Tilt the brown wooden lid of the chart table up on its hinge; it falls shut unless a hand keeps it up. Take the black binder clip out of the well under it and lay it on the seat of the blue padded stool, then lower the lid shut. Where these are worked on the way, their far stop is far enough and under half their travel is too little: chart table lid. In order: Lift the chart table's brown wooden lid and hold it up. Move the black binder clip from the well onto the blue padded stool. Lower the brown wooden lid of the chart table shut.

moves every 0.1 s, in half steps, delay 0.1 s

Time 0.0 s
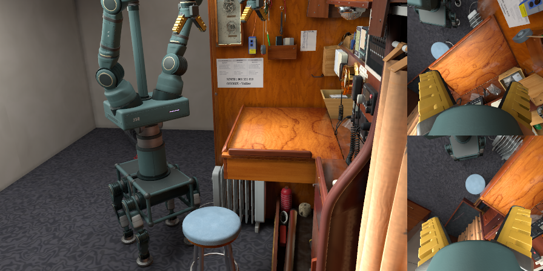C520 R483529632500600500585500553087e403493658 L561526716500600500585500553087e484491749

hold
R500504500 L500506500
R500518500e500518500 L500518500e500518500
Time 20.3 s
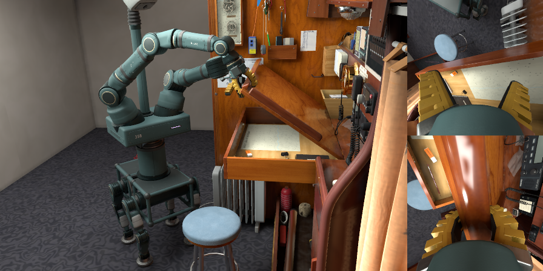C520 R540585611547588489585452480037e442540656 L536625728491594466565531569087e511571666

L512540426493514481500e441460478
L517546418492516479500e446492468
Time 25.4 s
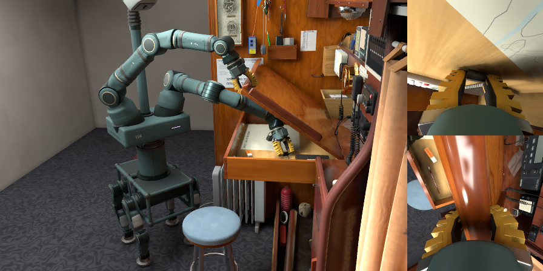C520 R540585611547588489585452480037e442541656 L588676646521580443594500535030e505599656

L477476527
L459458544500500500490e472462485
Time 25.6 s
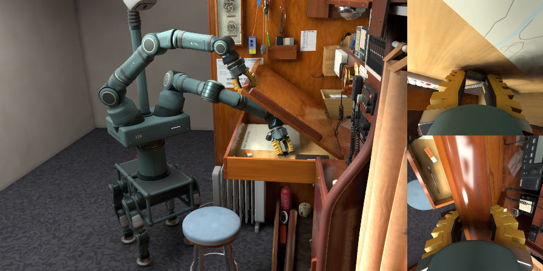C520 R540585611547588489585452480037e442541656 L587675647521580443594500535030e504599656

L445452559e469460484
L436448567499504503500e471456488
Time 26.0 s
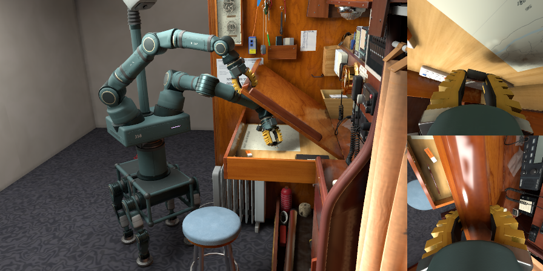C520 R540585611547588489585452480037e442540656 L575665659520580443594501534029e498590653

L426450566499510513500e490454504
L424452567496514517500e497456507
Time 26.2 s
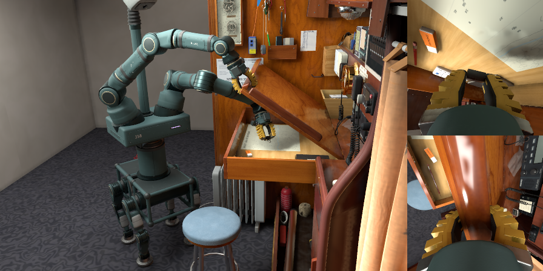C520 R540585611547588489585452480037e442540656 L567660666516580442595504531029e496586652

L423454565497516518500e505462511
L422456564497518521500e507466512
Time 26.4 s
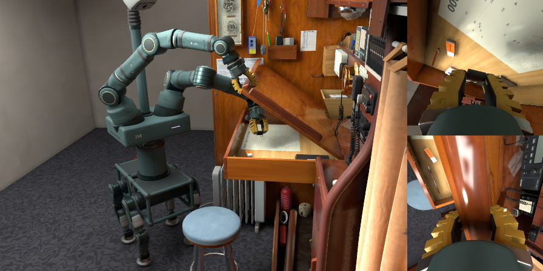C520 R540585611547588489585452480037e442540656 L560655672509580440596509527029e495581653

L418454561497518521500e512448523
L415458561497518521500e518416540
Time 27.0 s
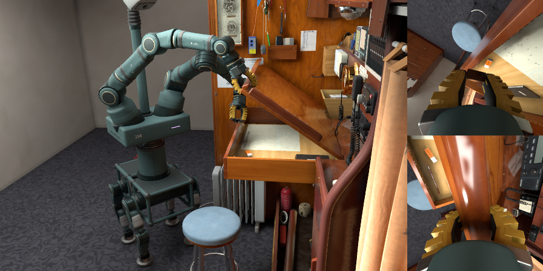C520 R540585611547588489585452480036e442540656 L533643689482577438595529508029e499561662

L399530512498518515500e497506495
L411556490500518512500e491532478
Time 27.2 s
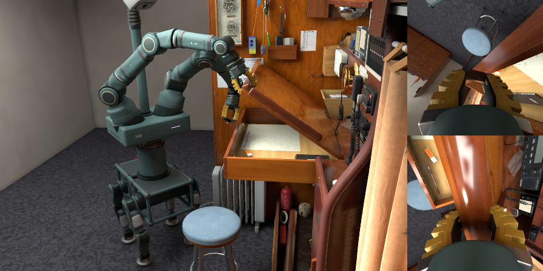C520 R540585611547588489585452480036e442540656 L519645692472574439593536501029e498559663

L427570475501514509500e490546469
L439582460500512504500e484556463
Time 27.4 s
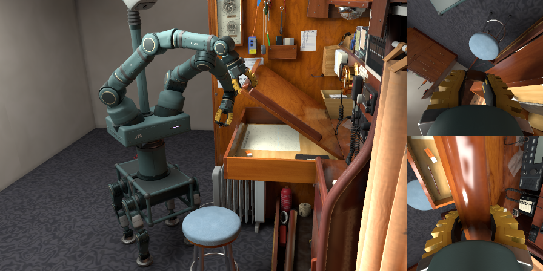C520 R540585611547588489585452480037e442540656 L513650690468573440593538496029e498560662

L450584454500508500500e477556463
L456588445501508497500e464560459
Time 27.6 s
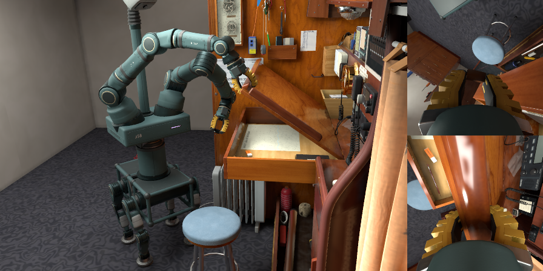C520 R540585611547588489585452480037e442540656 L507659686464573441592539493029e497566659

L463584441500506493500e448564455
L467582436501504490500e440556457
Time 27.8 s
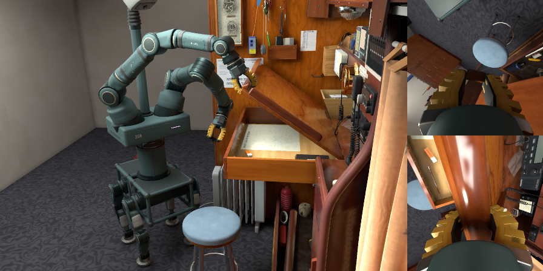C520 R540585611547588489585452480037e442540656 L503668680464573443592538491029e493572654

L469580432500502486500e438546466
L471580428501500483500e441536474
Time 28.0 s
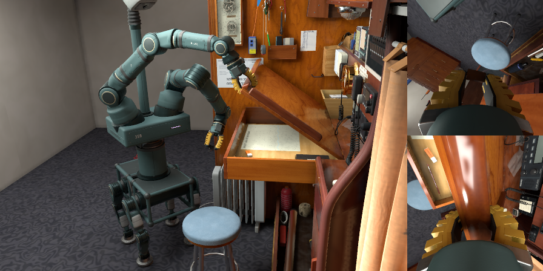C520 R540585611547588489585452480036e442540656 L499676673466575443593534489029e487579650

L475578426500500481500e437536476
L478574424500500481500e438536480
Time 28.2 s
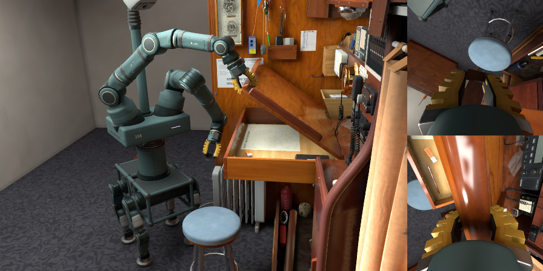C520 R540585611547588489585452480036e442540656 L496685665471577443595529489029e481583647

L481572422499500479500e440536484
L483572416497500481500e438536485
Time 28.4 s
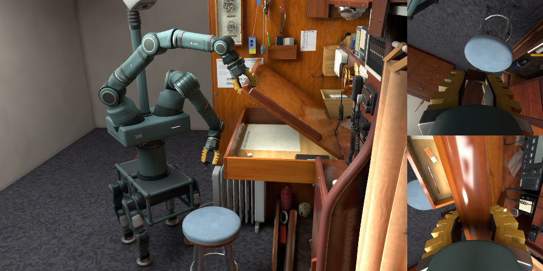C520 R540585611547588489585452480036e442540656 L494692657475579443597522489029e475587645

L484568415497500481500
L485568413497502481500
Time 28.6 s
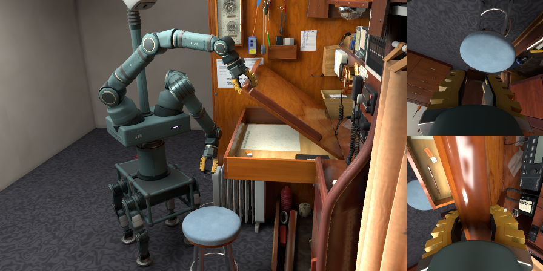C520 R540585611547588489585452480036e442540656 L492700649481579442598516489029e469590643

L487566411497502483500
L489564412496504486500
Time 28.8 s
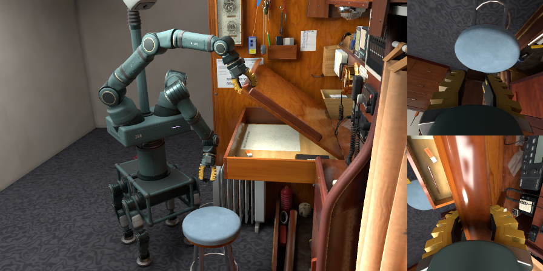C520 R540585611547588489585452480036e442540656 L491706640486580442599509488029e463595642

L492564408497506488500
L493562410498508489500
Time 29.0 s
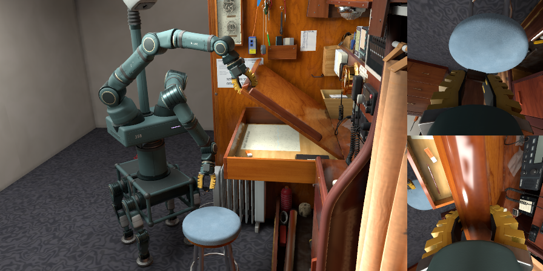C520 R540585611547588489585452480036e442540656 L490713631488580441599504486029e460599642

L495562409498508494500
L497564412500506496500e508552505
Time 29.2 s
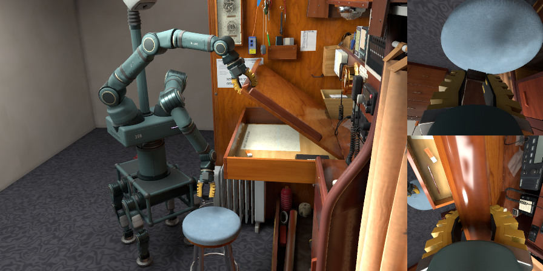C520 R540585611547588489585452480036e442540656 L489720621489580441599501483029e457604642

L498564421e528550506
L499556442
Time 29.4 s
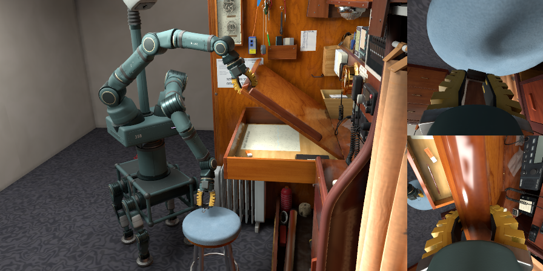C520 R540585611547588489585452480036e442540656 L488728610489580441598500481029e459612643

L503542463
L502532480
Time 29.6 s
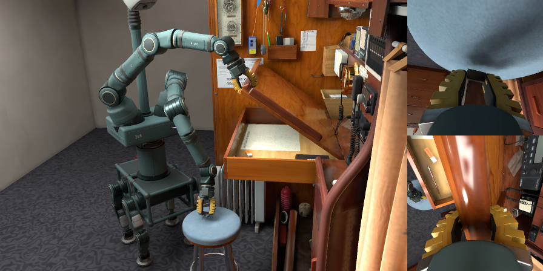C520 R540585611547588489585452480036e442540656 L488732607489580441598500481029e461614643

L501520490
L501510497
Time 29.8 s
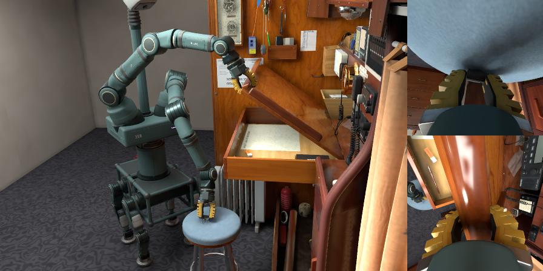C520 R540585611547588489585452480036e442540656 L488735605489580441598500481029e462618644

L502504499498500501536
hold
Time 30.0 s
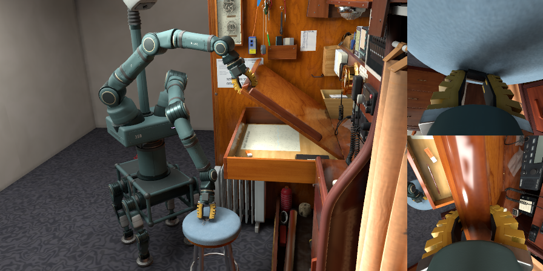C520 R540585611547588489585452480036e442540656 L488736605489580441598500481029e462619644

hold
hold
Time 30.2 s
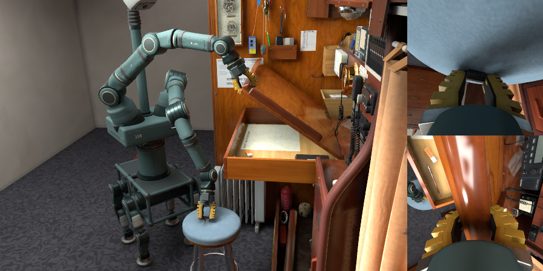C520 R540585611547588489585452480036e442540656 L488736605489580440598500481030e462619644

hold
hold
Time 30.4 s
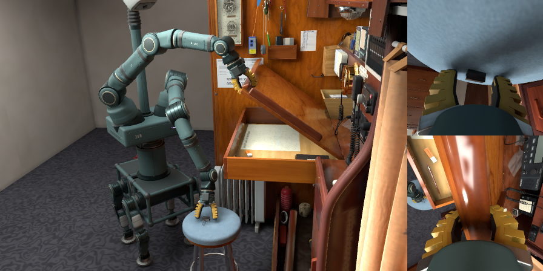C520 R540585611547588489585452480036e442540656 L488736605489580440598500481061e462619644

hold
L500500500
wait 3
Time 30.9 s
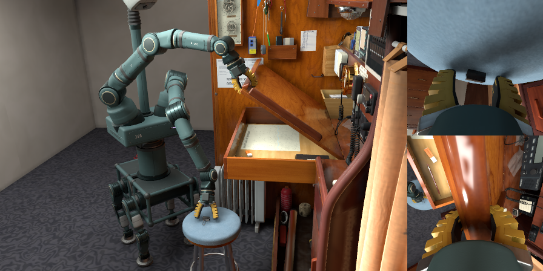C520 R540585611547588489585452480036e442540656 L488736605489580440598500481062e462619644

L499480506
L492460510502502499500
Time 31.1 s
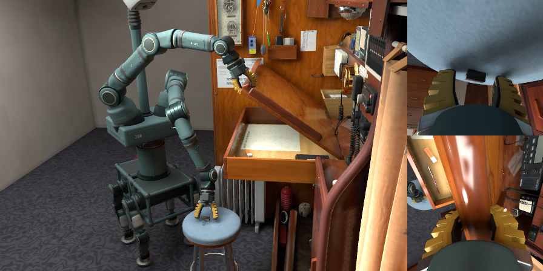C520 R540585611547588489585452480036e442540656 L488735605489580441598500481062e462619644

L466442502506506498500
L438440492511512498500
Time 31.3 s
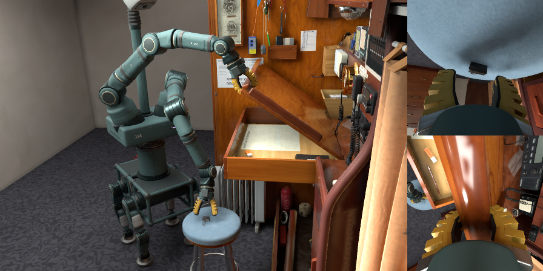C520 R540585611547588489585452480036e442540656 L487730606489580441598500480062e461615643

L413452474513516499500
R506494498 L400470461516518499500
